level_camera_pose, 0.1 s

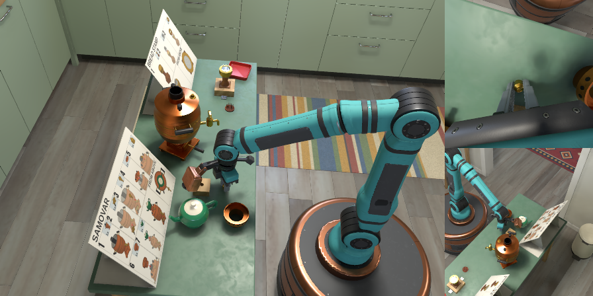R 55 1177 852, 1 100 0, 40 0 -92, 19. Base. Camera 1194, 3 75 66, 100 -4 0
R514794463501600500540500408019 B500500500

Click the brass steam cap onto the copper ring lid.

R513787464500600500540500408000
